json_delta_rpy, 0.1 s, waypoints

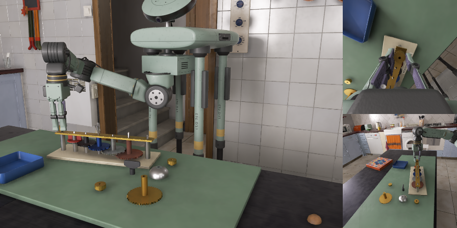R 680 -77 120, 0 0 -100, -81 -59 0, 28. Base. Camera 1258 811 395, -79 -57 -24, -58 81 0

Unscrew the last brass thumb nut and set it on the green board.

{"arm": {"position": {"x": 0.4, "y": -1.0, "z": 1.3}, "rotation": {"roll": 0.1, "pitch": 0.1, "yaw": 40.1}, "grip": 0.19}}
